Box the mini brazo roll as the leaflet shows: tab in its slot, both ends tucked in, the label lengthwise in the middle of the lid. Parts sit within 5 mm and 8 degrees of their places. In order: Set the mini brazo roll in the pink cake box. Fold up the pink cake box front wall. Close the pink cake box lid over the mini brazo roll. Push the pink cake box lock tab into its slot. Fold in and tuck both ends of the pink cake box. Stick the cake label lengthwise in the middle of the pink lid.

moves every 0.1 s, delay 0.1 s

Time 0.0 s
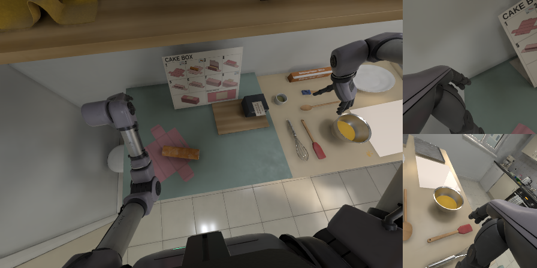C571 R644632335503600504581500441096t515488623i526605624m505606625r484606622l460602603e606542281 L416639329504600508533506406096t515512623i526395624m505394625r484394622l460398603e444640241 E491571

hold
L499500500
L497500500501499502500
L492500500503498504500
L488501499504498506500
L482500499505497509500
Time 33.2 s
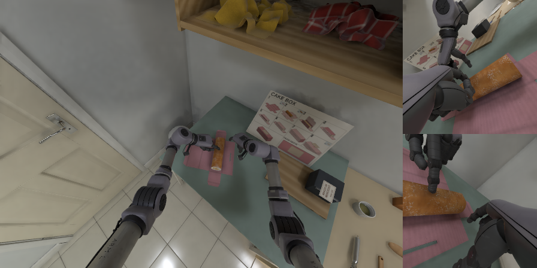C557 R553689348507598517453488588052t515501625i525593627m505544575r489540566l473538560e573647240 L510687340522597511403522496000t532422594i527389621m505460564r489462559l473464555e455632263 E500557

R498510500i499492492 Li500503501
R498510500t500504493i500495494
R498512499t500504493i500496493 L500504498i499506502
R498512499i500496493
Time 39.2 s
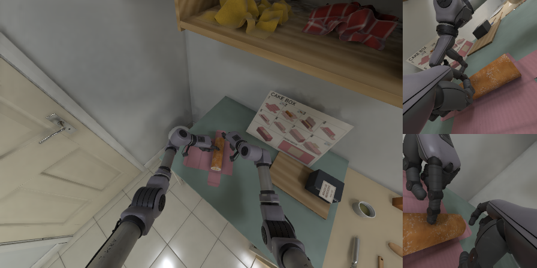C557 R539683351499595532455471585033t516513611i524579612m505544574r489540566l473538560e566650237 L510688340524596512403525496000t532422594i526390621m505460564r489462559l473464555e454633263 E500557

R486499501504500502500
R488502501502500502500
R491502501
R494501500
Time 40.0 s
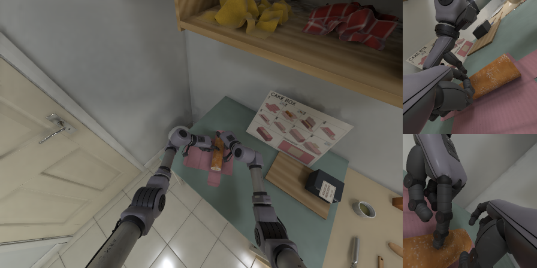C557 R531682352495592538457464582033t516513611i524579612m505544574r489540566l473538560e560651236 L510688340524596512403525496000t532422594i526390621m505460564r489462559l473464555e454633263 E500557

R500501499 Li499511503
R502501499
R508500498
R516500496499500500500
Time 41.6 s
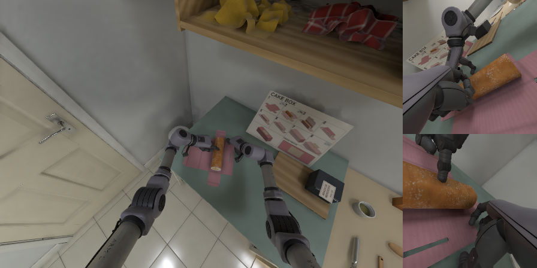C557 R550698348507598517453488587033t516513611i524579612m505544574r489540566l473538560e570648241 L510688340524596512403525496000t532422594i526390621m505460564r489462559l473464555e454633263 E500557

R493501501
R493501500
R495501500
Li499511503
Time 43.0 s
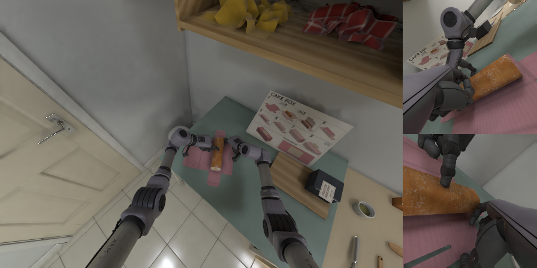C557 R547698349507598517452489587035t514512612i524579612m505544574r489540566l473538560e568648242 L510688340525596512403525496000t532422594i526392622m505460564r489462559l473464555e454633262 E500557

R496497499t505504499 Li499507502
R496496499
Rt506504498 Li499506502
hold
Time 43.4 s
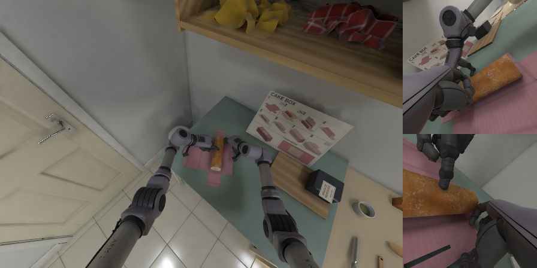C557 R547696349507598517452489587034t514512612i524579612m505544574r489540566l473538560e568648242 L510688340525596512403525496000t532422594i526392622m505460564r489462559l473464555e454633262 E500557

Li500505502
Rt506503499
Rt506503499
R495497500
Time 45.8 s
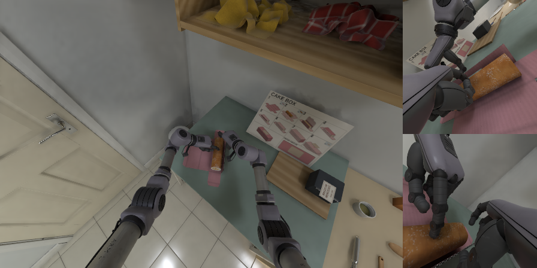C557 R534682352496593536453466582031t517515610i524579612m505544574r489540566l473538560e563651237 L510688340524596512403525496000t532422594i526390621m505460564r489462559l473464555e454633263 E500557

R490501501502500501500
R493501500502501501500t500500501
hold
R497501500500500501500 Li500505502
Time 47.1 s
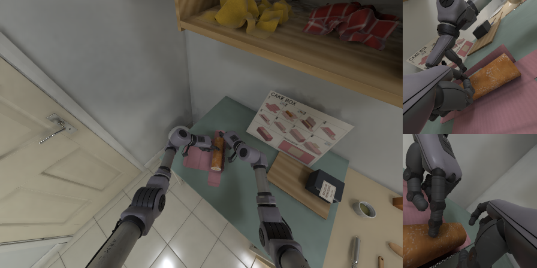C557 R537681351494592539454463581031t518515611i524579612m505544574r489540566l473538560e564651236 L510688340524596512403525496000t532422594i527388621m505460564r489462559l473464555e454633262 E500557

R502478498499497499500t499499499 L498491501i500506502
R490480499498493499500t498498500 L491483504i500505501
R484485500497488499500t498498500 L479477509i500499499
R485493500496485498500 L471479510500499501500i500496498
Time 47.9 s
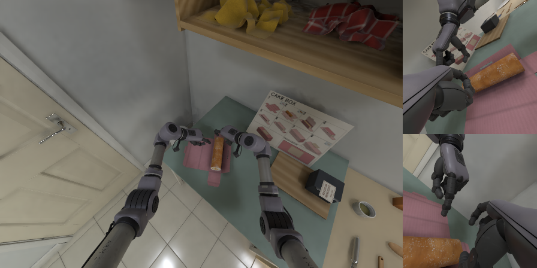C557 R529671350488595528429471565033t515513611i524579612m505544574r489540566l473538560e565647244 L495678345518597514404520483000t532422594i526390621m505460564r489462559l473464555e448635261 E500557

R484499498496485499500 L476508510500484503500
R485499498496486498500 L477508510500484503500
R488499498497489499500 L477509509500483503500
R493499499498493499500 L479509509500484503500
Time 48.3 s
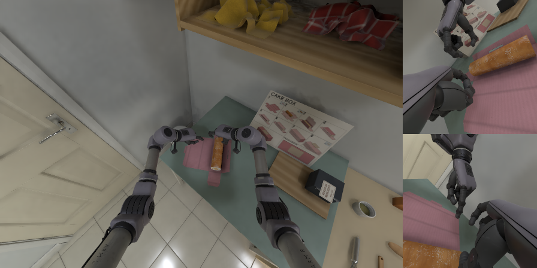C557 R522670348485597520416477549033t515513611i524579612m505544574r489540566l473538560e562642252 L485682349510598517410516460000t532422594i526390621m505460564r489462559l473464555e444639257 E500557

L480509509500484503500
L481507509501485502500
L487505507501490502500
L493504504500494501500
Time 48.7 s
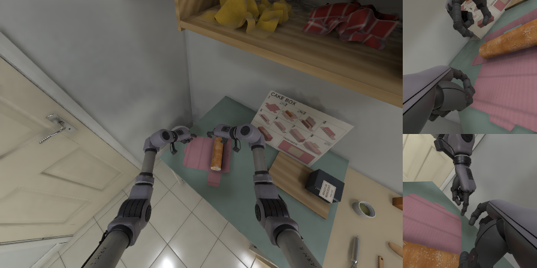C557 R521670348485597518414478545033t515513611i524579612m505544574r489540566l473538560e561641254 L476685353502598518421513440000t532422594i526390621m505460564r489462559l473464555e441641254 E500557

R500500500 L497502502500496501500
hold
L500500500
hold
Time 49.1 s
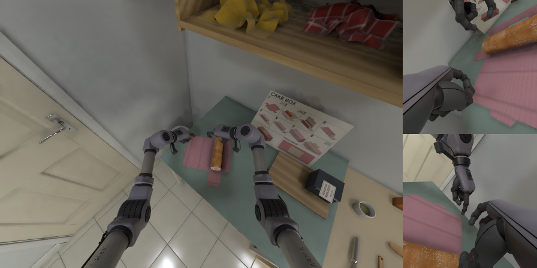C557 R521670348485597518414478546033t515513611i524579612m505544574r489540566l473538560e561641254 L474686354500598518424512436000t532422594i526390621m505460564r489462559l473464555e440641254 E500557

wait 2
Rt504502501i500503502m500500501
Rt526516503i502519505m500499515r500499506l500500501
Rt546539496i503538502m500529545r500508533l500499513
Rt546559480i505553486m500582543r497550553l496523540
Rt520567465i504537484m500600511r492594530l487567535
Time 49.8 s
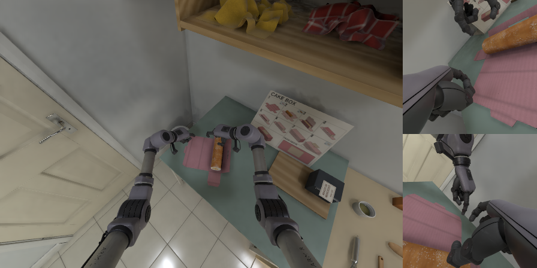C557 R520670348485597518414478546029t544530614i526602618m505546598r489539579l473536564e561641254 L474686354500598518424512436000t532422594i526390621m505460564r489462559l473464555e440641254 E500557

Rt494552468m500572484r492592493l483581507
Ri501508492l488557484
Rt490508496i500504496m500505495
Rt497496506i499495505m500474515r501494505l499503497
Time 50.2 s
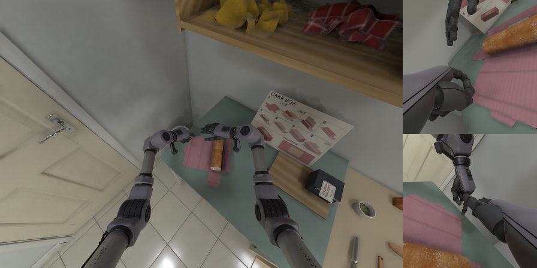C557 R520670348484597518414478546029t563599577i530640601m505647608r480640602l457616591e561641254 L474686354500598518424512436000t532422594i526390621m505460564r489462559l473464555e440641254 E500557

Rt492489512i498486513m500420512r505447522l504482512
Rt484484515i497474519m500399471r509404498l513438512
Rt477483511m500429443r507413454l516420478
Rt483488506m500476452r503454443l511443456
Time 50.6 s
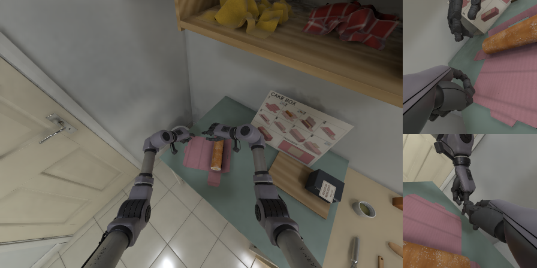C557 R521670348485597518414478546000t551590589i528626613m505563616r486582620l462592603e561641254 L474686354500598518424512436000t532422594i526390621m505460564r489462559l473464555e440641254 E500557

Rt490495501i499493504l503481459
Rt497497501m500500493r500500490
Rt499499501m500501495r500501494l500501494
Rt499499500 Lt500501502
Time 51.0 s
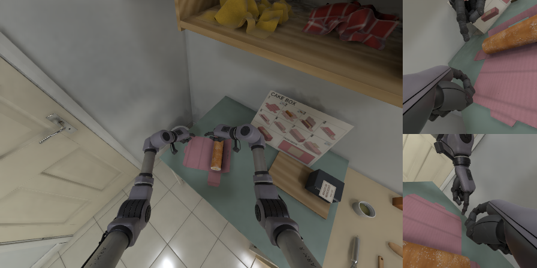C557 R521670348485597518414478546000t533579594i527612621m505539567r489536563l473536556e561641254 L474686354500598518424512436000t532422594i526390621m505460564r489462559l473464555e440641254 E500557

Lt499515516i500502501m500499502
Lt495540529i500503503m500499505r500499502l500500501
Lt488567528i499505503m500499506r500499504l500499502
Lt485571512m500498507r500498506l500499504
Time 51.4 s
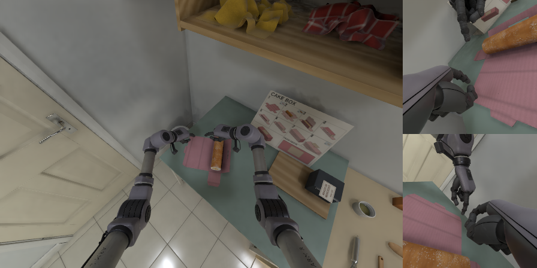C557 R521670348485597518414478546000t532578594i526610622m505540564r489537559l473536555e561641254 L474686354500598518424512436000t531439611i526391622m505459566r489462559l473464555e440641254 E500557

Lt488549500
Lt494525496m500498504r500499503l500499503
hold
hold
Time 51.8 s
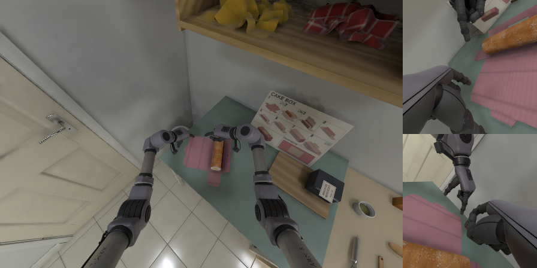C557 R521670348485597518414478546000t532578594i526610622m505540564r489537559l473536555e561641254 L474686354500598518424512436067t516509624i526395624m505457573r489460565l473463559e440641254 E500557

hold
hold
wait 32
R495504498500498500500 L500501500t500498501i500502501
R490509496501496500500 L500502500t499495501i499505501
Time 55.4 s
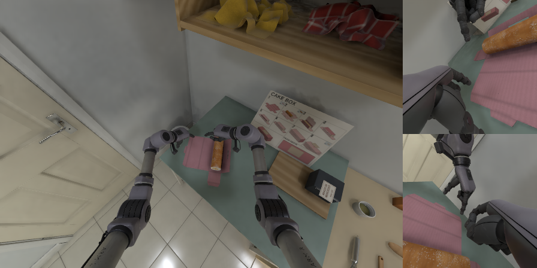C557 R520670348485597518414478545000t532578594i526610622m505540564r489537559l473536555e561641254 L474686354500598518424512436071t516512623i526395624m505457574r489460566l473462560e440641254 E500557

R481517492501493499500 L500504499
R475524490501490498500 L501506499t500496501
R475530490502491498500 L500506499t500495500i500503500
R480534493502493499500 L501506500t500494500i499506500
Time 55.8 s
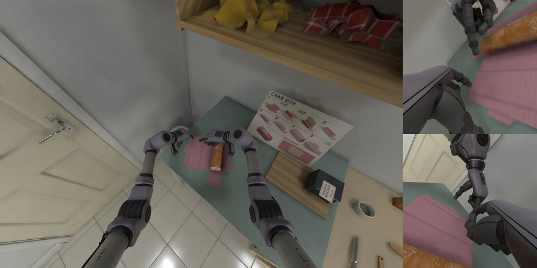C557 R511679344484597517408479534000t532578594i526610622m505540564r489537559l473536555e556642253 L474688354500598518424512436063t515506624i525400625m505457574r489460566l473462560e440641254 E500557

R488537495 L501507500
R495537498500499500500 L501506500t500495500i500506500
R498531499 L501506500t500494499i500505500
R499523500 L501507499t500493495i499506496
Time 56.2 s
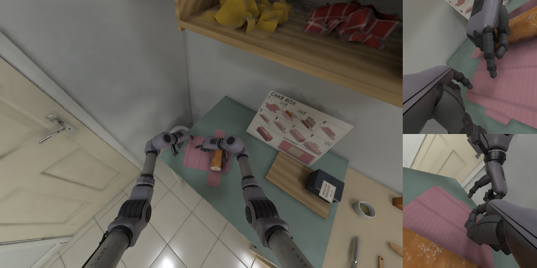C557 R507695343484597517407479530000t532578594i526610622m505540564r489537559l473536555e552641253 L475691354500598518424512436051t515499624i525408626m505457574r489460566l473462560e441641254 E500557

R501517499 L501507499t500494494i500505495
R502513496 L501508499t500496493i500505493
R503512495500500499500 L501510500t500496493i500504493
R501512495i500496501 L500512499t500495493i500504493
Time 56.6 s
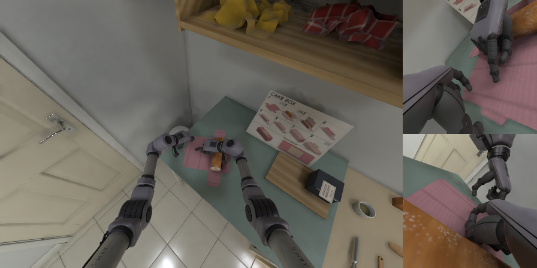C557 R507701342483597518407478530000t532578594i527615620m505540564r489537559l473536555e552641254 L475694353500598518424512436039t515491617i524417619m505457574r489460566l473462560e441642253 E500557

R500510495i499493502 L500510499t500496500i500503500
L501507498t500488499i499511498m500500497r500499498l500500498
R499509496i499493503 L503504498t500498499i500502499m500500499r500499500l500500499
R498508496 L506503497t501494497i500506497m500500499r500500499l500500499
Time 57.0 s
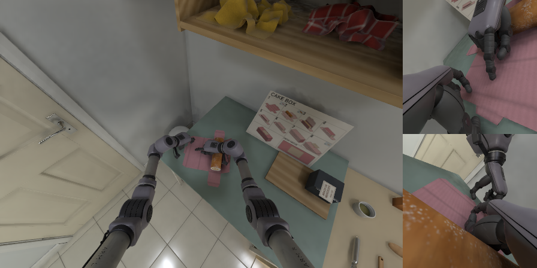C557 R507702342481596519407476530000t532578594i527617618m505540564r489537559l473536555e553641254 L476698353500598519424512436025t515482613i523425615m505456573r489460565l473462559e442641254 E500557

R497508496i499491504 L508501497t501490497i499510496m500500497r500500497l500500497
R496508496 L508500497
R496509496i499491504 L509500497t502505499i501491500m500500502r500500502l500500502
Ri499491504 L509500498t504506499m500500504
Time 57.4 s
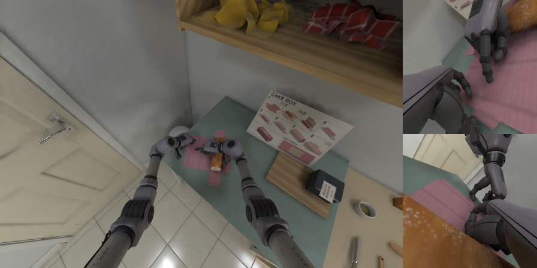C557 R507701342481596519408476530000t532578594i527614619m505540564r489537559l473536555e553641254 L478698353500598519424512437022t512483612i523434610m505456570r489459562l473462556e443641253 E500557

Ri499491504 L507499498t506505498
Ri499490504 Lt507500499
R498510495i499489504 L503499497t508499499
Ri499488504 Lt508498499
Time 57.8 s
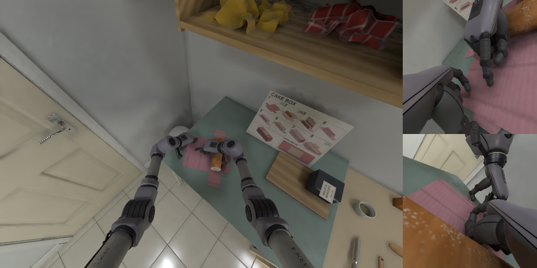C557 R506701342480596519408475529000t532578594i527612620m505540564r489537559l473536555e552641254 L479698353500598519423512437036t512490611i524421612m505456574r489460566l473462560e444641254 E500557

Ri499488504 Lt509497499
Ri499488504 Lt509496499
hold
Ri499489504 Lt508496498
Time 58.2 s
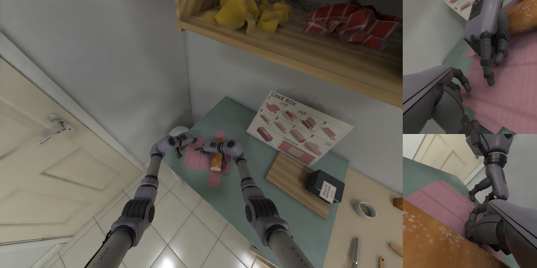C557 R506701342480596519408475529000t532578594i527611621m505540564r489537559l473536555e552641254 L479697353500598519423512437035t514489611i524421612m505456574r489460566l473462560e444641254 E500557

Ri499489504 L507501496t508496498
R500512495 L508501496t508495498
R500512495 L508500496t509495498
L508499496
L509499496t509494497
L510499496
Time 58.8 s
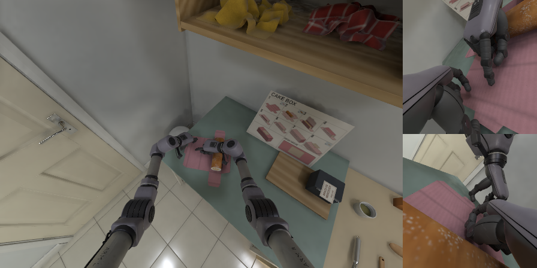C557 R506700343479596519408474529000t532578594i526609622m505540564r489537559l473536555e552641254 L479697353499598519423512437035t514488611i524421612m505456574r489460566l473462560e444641254 E500557

Ri499491503 L510500495
L511501495t510494497
L510503495
R502512495 L504502498t499500501
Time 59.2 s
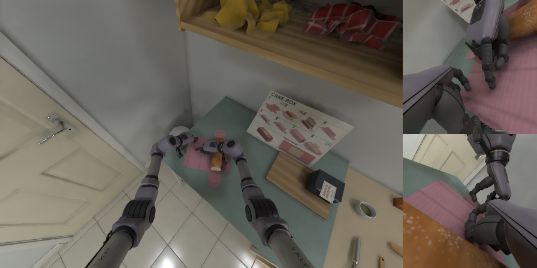C557 R506701343480596519408475529000t532578594i526610621m505540564r489537559l473536555e552641254 L481696353500598518423512437030t521484609i524421612m505456574r489460566l473462560e445642253 E500557

R501511495i499488504 L500499499t493503502
R502511495 L502500498t493504502
R503511495 L502503498
Ri499487504 L500504499t498501501
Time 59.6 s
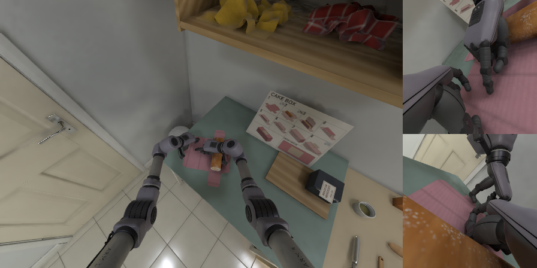C557 R506701342480596519408475529000t532578594i527613620m505540564r489537559l473536555e552641254 L483696352500598518424512436032t517485610i524421612m505456574r489460566l473462560e446642253 E500557

R502510495i499486505 L499504499
Ri498485505 L499504498
Ri498484505
hold
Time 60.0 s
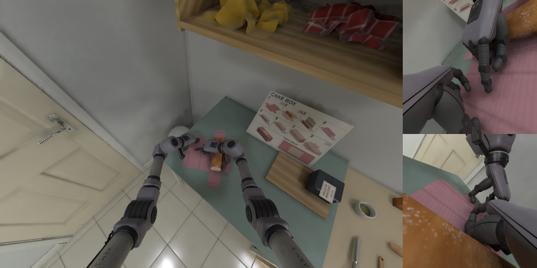C557 R507701342481596519408476529000t532578594i527614620m505540564r489537559l473536555e553641254 L483698352500598518424512436033t515487611i524421612m505456574r489460566l473462560e446642253 E500557

Ri498482506 L499498499
Ri498482506 L497494499
Ri498481506 L495493499
L494495499
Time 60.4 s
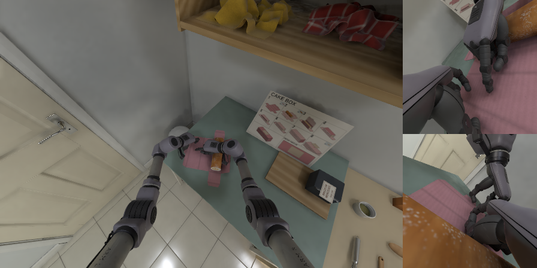C557 R507701342481596519408476530000t532578594i527613620m505540564r489537559l473536555e553641254 L482696353500598519424512436033t515486611i524421612m505456574r489460566l473462560e445642253 E500557

L492497500
L490500500
Ri498481505 L492504500
L495506499
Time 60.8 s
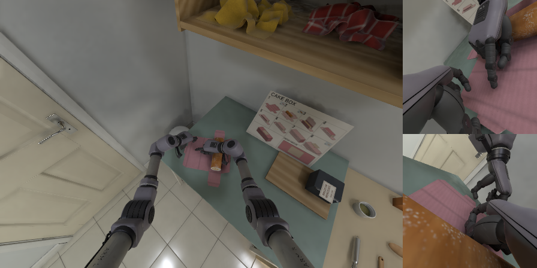C557 R507701342480596519408475529000t532578594i527613620m505540564r489537559l473536555e552641254 L478695353500598519424512436033t515486611i524421612m505456574r489460566l473462560e443642253 E500557

Ri498480505 L498504499
Ri498479505
hold
Ri498479505
Ri498479505
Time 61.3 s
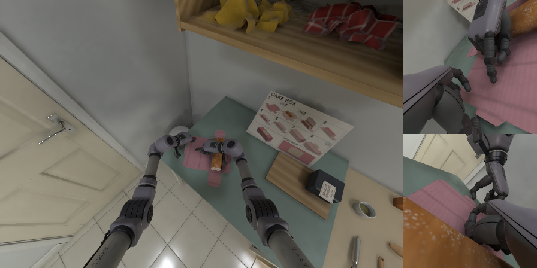C557 R507701342480596519408475529000t532578594i527612620m505540564r489537559l473536555e552641254 L477696353500598519424512436033t515486611i524421612m505456574r489460566l473462560e442641253 E500557

Ri498478505
Ri498478506 L501502497
L502502496
Ri498478506
Ri498477506
hold
Ri498477505
Ri498477505 L501502499
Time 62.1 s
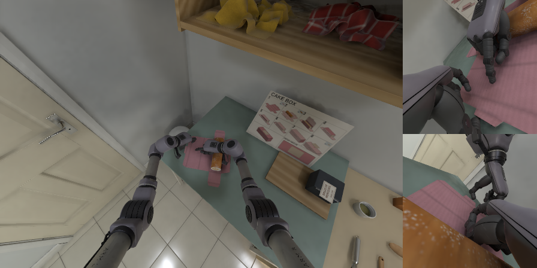C557 R506701342480596519408475529000t532578594i527611621m505540564r489537559l473536555e552641254 L477696353500598519424512436033t515486611i524421612m505456574r489460566l473462560e443642253 E500557

Ri498476505 L501504499
L502505498
R503512495 L505503497
R502512495 L508501497
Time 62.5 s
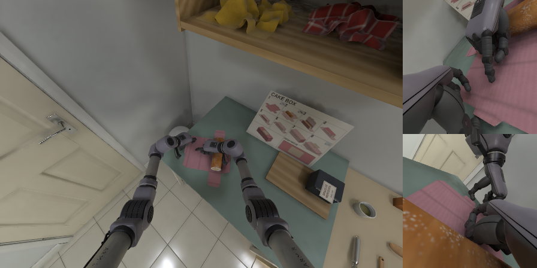C557 R506701342480596519408475529000t532578594i526611621m505540564r489537559l473536555e552641254 L477697353500598519424512436033t515486611i524421612m505456574r489460566l473462560e443642253 E500557

R501512495 L509500497
R500512495 L509500496
L509500496
R501513495 L510501496t503498499
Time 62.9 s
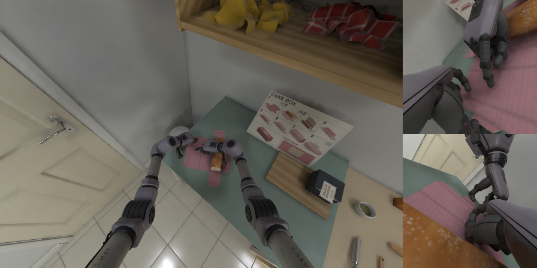C557 R506700343480596519408475529000t532578594i526608622m505540564r489537559l473536555e552641254 L480697353500598519424512437034t513488611i524421612m505456574r489460566l473462560e444642253 E500557

L509502496t504498499
Ri498481504 L509503496t505497499
L508502496500500499500t505497500
Ri498482504
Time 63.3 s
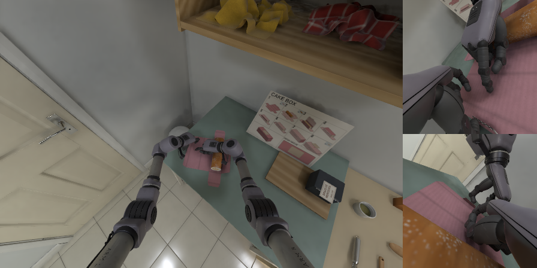C557 R505700343479596519408474529000t532578594i526607622m505540564r489537559l473536555e552641254 L483696352500598519423512437034t514487611i524421612m505456574r489460566l473462560e446642253 E500557

Ri498483504 L503502497t503499500
Ri498483504
Ri498484504
R502513495 Lt500501501
